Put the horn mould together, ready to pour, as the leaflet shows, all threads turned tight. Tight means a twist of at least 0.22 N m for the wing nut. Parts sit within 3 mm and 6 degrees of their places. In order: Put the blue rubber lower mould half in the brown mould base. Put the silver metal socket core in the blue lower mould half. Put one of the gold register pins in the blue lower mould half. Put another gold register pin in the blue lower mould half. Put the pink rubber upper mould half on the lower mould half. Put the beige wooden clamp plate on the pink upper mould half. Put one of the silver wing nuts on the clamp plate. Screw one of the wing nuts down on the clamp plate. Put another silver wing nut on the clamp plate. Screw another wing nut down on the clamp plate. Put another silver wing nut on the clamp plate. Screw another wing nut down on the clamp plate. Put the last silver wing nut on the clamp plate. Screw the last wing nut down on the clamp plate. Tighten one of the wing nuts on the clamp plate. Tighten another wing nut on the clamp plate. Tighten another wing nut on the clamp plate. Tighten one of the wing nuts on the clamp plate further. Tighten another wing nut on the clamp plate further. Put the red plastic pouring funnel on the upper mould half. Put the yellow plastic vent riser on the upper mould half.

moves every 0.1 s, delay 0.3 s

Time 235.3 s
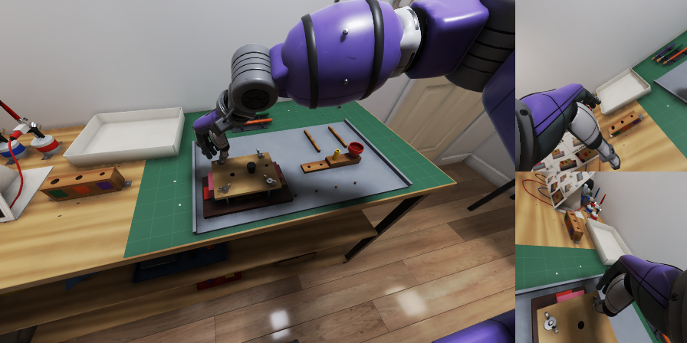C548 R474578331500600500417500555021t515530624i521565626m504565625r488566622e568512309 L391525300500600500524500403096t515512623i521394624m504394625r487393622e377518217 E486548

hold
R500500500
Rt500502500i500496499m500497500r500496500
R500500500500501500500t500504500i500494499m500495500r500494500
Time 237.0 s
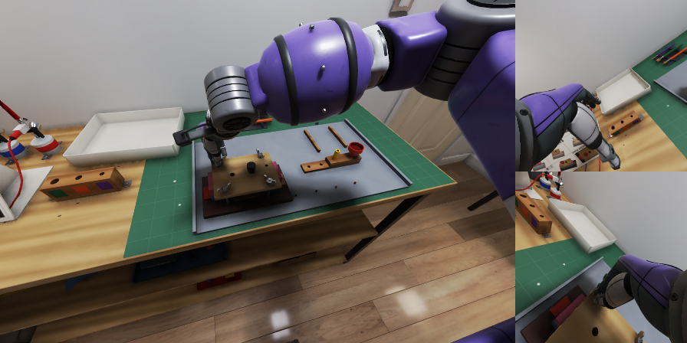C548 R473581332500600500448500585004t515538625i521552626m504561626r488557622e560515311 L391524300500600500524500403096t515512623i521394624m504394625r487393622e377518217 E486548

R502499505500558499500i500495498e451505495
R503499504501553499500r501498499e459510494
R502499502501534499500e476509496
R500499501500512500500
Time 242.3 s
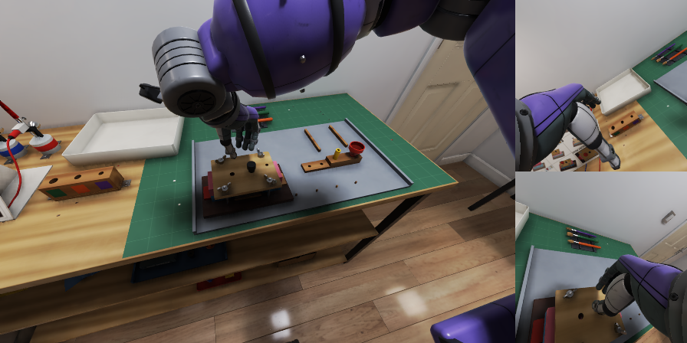C548 R488570330500600500534500594021t515529624i521565625m504565625r488565622e549498307 L391524300500600500524500403096t515512623i521394624m504394625r487393622e377517218 E486548

R512500492500455500500e553514486
R512500492500455500500e548516484
R512501493499456500500e540513483
R512501493499457499500
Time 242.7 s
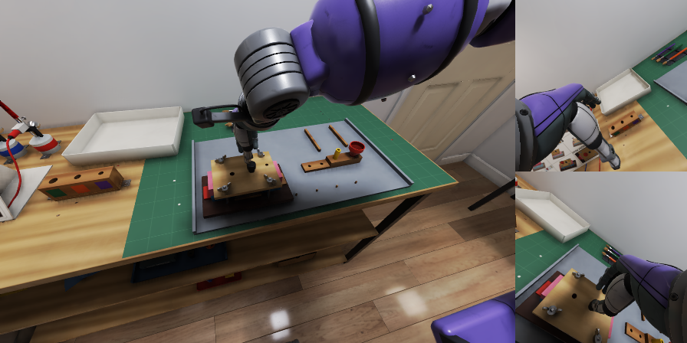C548 R493569326500600500466500594021t515529624i521565625m504565625r488565622e572500304 L391523300500600500524500403096t515512623i521394624m504394625r487393622e377517218 E486548

R510500494500460500500
R509500495500461501500
R510500495500460500500e512529500
R511500494500458500500e505534505
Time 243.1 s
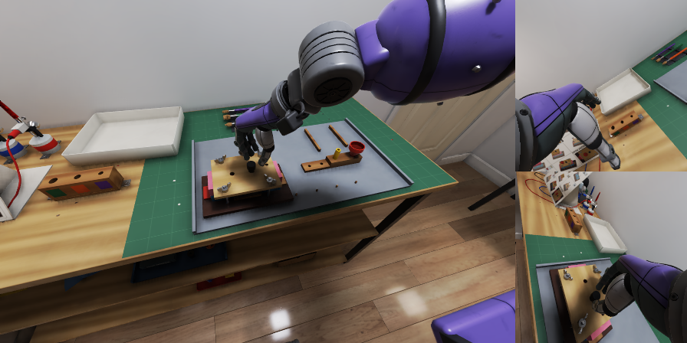C548 R498570322501600500416501554021t515529624i521565625m504565625r488565622e590505297 L391523300500600500524500403096t515512623i521394624m504394625r487393622e377517218 E486548

R512501493500456500500e498524507
R511501492500455499500e490513510
R511501492500454499500e484508513
R511501492500453499500e479507515
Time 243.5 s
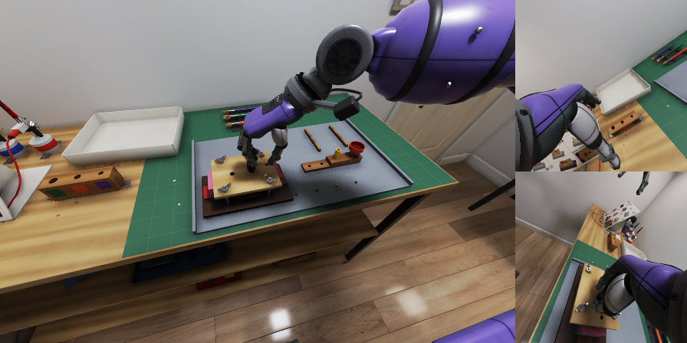C548 R503569320500600500400500496021t515529624i521565625m504565625r488565622e596516296 L391523300500600500524500403096t515512623i521394624m504394625r487393622e377517218 E486548

R510503493500459499500e479506514
R507511495500471499500e483506511
R504515497500483499500
R502510498500492499500
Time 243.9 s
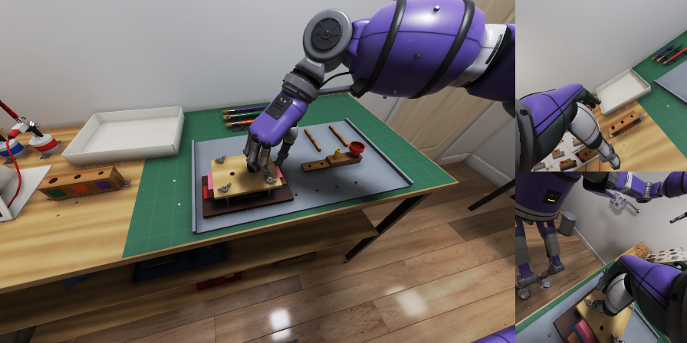C548 R508570316499600500425500434021t515529624i521565625m504565625r488565622e590521301 L391523300500600500524500403096t515512623i521394624m504394625r487393622e377517218 E486548

hold
hold
R501506501
R501512501
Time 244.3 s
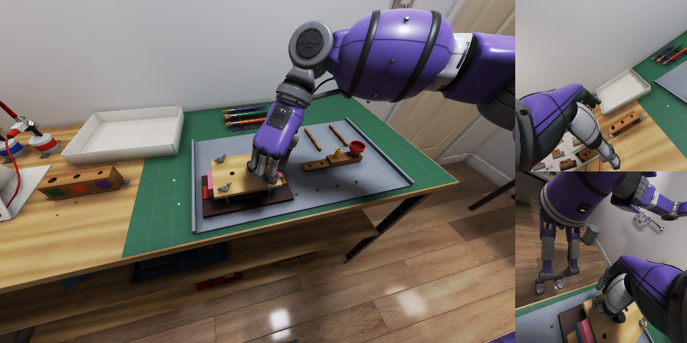C548 R509573315500600500441500419021t515529624i521565625m504565625r488565622e585523304 L391523300500600500524500403096t515512623i521394624m504394625r487393622e377517218 E486548

R500514500
R500513500
R500508500
hold
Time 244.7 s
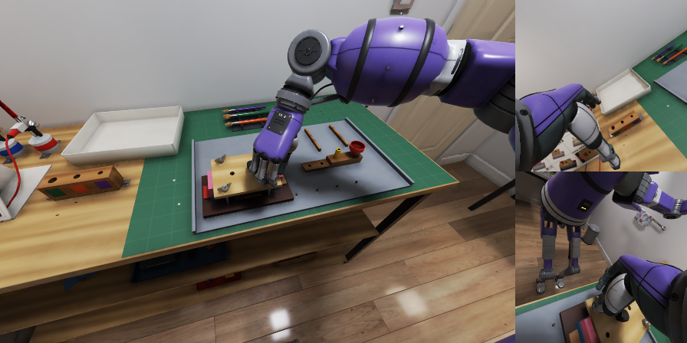C548 R510577315500600500441500419021t515529624i521565625m504565625r488565622e585524304 L391523300500600500524500403096t515512623i521394624m504394625r487393622e377517218 E486548

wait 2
Rt500504500i500495500m500495500r500495500
R500500500500501500500
R500500500500502500500t500504500i500494500m500495500r500495500
R500500500500502500500t500504500i500494500m500499500r500495500
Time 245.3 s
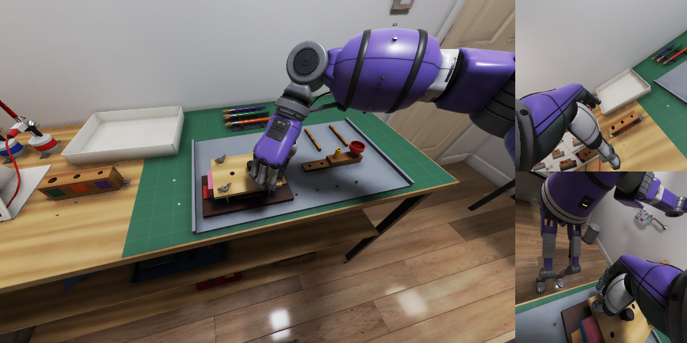C548 R510580315500600500441500419021t515529624i521565626m504565625r488565622e585526304 L391523300500600500524500403096t515512623i521394624m504394625r487393622e377517218 E486548

R500500500500503500500t500504500i500494500r500495500
R499500500500504500500t500504500i500494499r500495500
R499500500500504500500t500504500i500494499r500495500
R500500500500508500500t500504500r500500499
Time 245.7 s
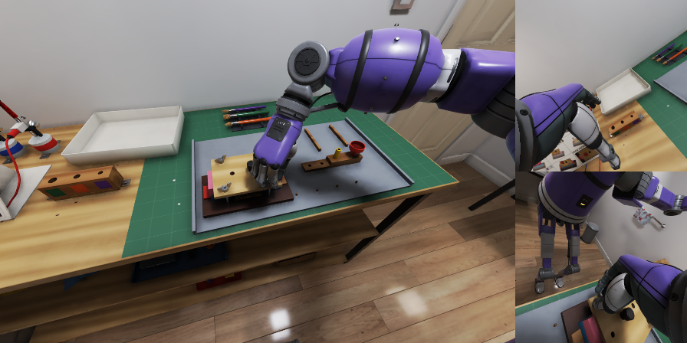C548 R510580315500600500439500421010t515534624i521557626m504561626r488558622e586526304 L391523300500600500524500403096t515512623i521394624m504394625r487393622e377517218 E486548

R498500499500527500500t500504500i500501500r500500499e520494487
R497500498500543500500t500502499i500499499m500498499r500497499
R498500498500533501500t501508497i499496499m500497499r500497499
R499500499t502514495i499493498m500496499r501494498
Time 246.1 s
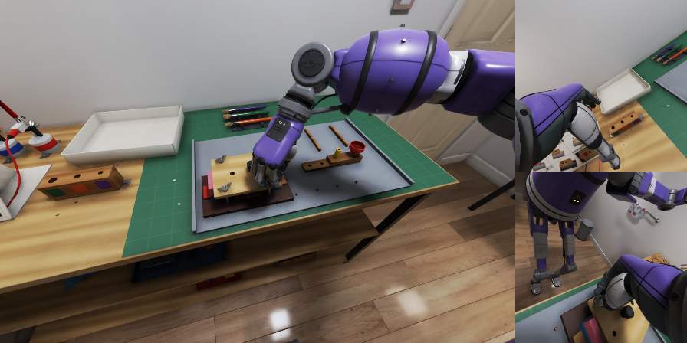C548 R509580315501600500430501429004t515538625i521552625m504561626r487557622e587526303 L391523300500600500524500403096t515512623i521394624m504394625r487393622e377517218 E486548

Rt504516494i499493497r501492497
Rt504517495i500495498m500496499r501493497
R500500501500499500500t505520493i500494498m500495498
R501500501500489500500t506530487i499489495m500492497r501491496
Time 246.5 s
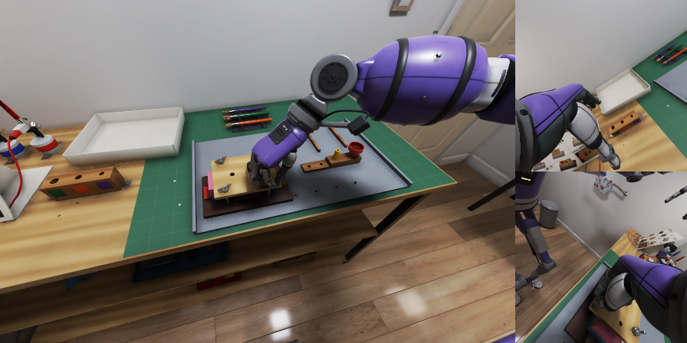C548 R508581314500600500409500458003t513536625i520549624m504560626r487560623e595525298 L391524300500600500524500403096t515512623i521394624m504394625r487393622e377518217 E486548

R501500502500484500500t507534483i499486493m500491496
R499500501500503500500t507534483i499484492m501490496
R497500500500526500500i500482491r500494498e516493488
R498500500500524500500
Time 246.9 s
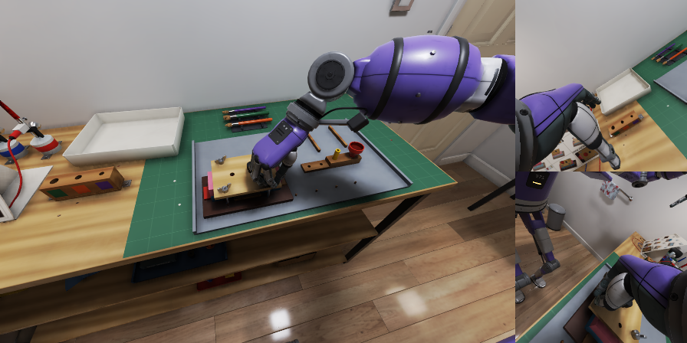C548 R509581314500600500414500449001t513538624i520549624m504560625r488558622e594526298 L391524300500600500524500403096t515512623i521394624m504394625r487393622e377518218 E486548

R499500501500510501500
Rt507528485i499490494m500490496r501495498
Rt508529485
R499500502500504500500
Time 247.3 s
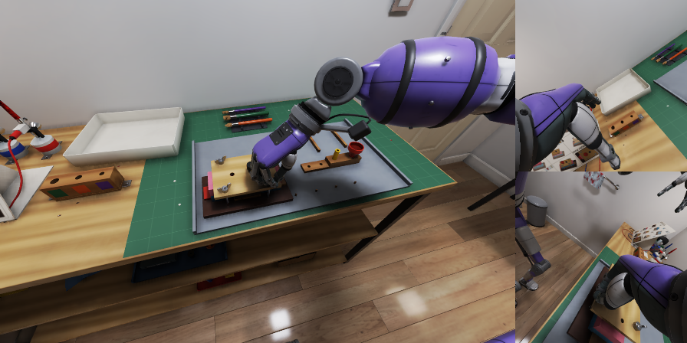C548 R508581314500600500405500469000t513543623i521543622m505559625r487555621e597525297 L391524300500600500524500403096t515512623i521394624m504394625r487393622e377518218 E486548

R497500503501517499500t510529485
R495500503501532499500t508529485m500491497r501496498
R495500504500539500500m500491496r500497499
R496499504500537501500e506491493
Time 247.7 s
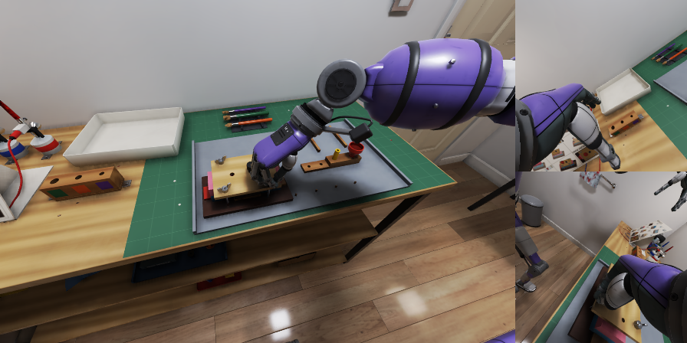C548 R508581314499600499404499471000t511542623i520544622m504559625r487555621e598525296 L391524300500600500524500403096t515512623i521394624m504394625r487393622e377518218 E486548

R497499504501524501500e502492497
hold
Ri500490495r501495498
hold
